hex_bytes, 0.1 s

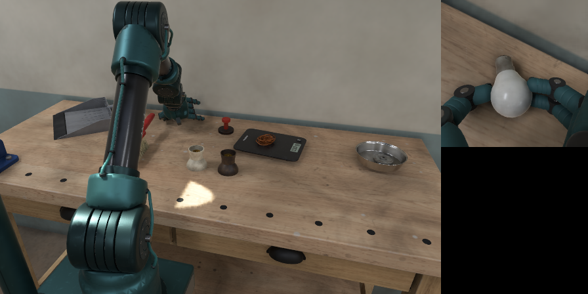R -165 544 1246, -1 65 76, 97 -18 18, 36, tips 0 -33 131, 35 89 139, 12 21 130, -12 23 131, -35 91 139. Camera 562, 0 48 88, 100 0 0

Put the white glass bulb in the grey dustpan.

8287FC7DE800800800D4F8008008008007DC80A8008008008008008008007D8815
